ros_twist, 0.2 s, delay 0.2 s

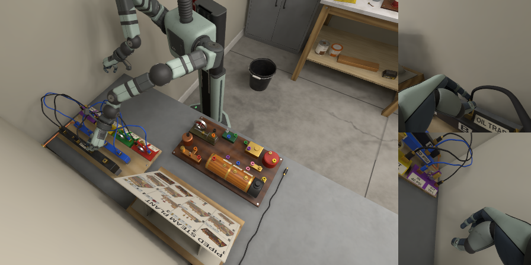R 464 -219 157, 14 -33 -93, 89 -37 26, 14, tips 12 21 105, 13 58 105, 6 36 62, -8 34 56. L 770 164 159, 70 -36 -62, -46 -89 1, 1, tips 14 -28 104, 14 -47 105, 5 -37 57, -8 -35 50. Base. Camera 620 849 994, -29 -43 -86, -78 63 -5

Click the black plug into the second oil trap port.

right_twist: {linear: {x: 0.000, y: 0.000, z: 0.000}, angular: {x: 0.00, y: 0.00, z: 0.00}}
right_gripper: {position: 0.014}
right_thumb: {thumb_x: 0.000, thumb_y: 0.000, thumb_z: 0.000}
right_index: {index_x: 0.000, index_y: 0.000, index_z: 0.000}
right_middle: {middle_x: 0.000, middle_y: 0.000, middle_z: 0.000}
right_ring: {ring_x: 0.000, ring_y: 0.000, ring_z: 0.000}
left_twist: {linear: {x: 0.000, y: 0.000, z: 0.000}, angular: {x: 0.00, y: 0.00, z: 0.00}}
left_gripper: {position: 0.014}
left_thumb: {thumb_x: 0.003, thumb_y: -0.010, thumb_z: 0.000}
left_index: {index_x: 0.003, index_y: 0.006, index_z: 0.001}
left_middle: {middle_x: 0.000, middle_y: 0.004, middle_z: 0.011}
left_ring: {ring_x: 0.000, ring_y: -0.001, ring_z: 0.006}
cmd_vel: {linear: {x: 0.000, y: 0.000}, angular: {z: 0.00}}
